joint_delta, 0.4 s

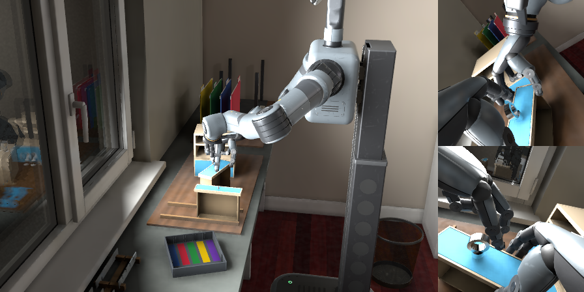R joints 24 36 -74 119 -9 -79 110, 435 16 129, 10 33 -94, 95 -30 0, 56, tips 17 8 124, 27 80 125, 6 81 124, -13 40 66. L joints 40 73 -65 127 77 -35 -17, 446 99 167, 2 -7 -100, -26 96 -8, 96, tips 16 10 123, 29 -102 125, 6 -104 124, -13 -41 66. Torso joints 721. Base. Camera 99 1905 967, 17 -91 -37, -98 -18 1

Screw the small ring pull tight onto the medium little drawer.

R500500500500500500500480t503542490i499481497m500479495r500500496 Lt500499500i500499500m500500500r500500500 B500500500
